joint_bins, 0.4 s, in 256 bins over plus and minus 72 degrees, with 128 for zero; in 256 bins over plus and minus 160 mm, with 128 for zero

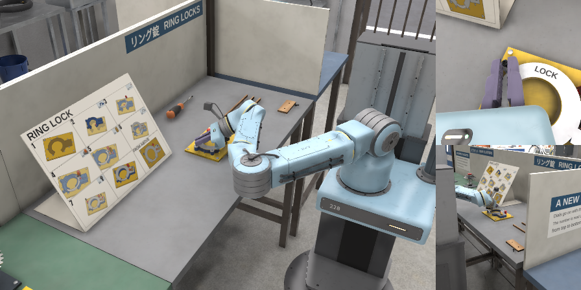R joints 30 93 -87 131 111 126 40, 184 -524 894, 46 -75 -47, -86 -51 -1, 8. Torso joints 502. Camera 1214 113 1679, -73 -40 -55, -48 88 0

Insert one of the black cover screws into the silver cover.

128 127 128 128 128 127 128 2 124
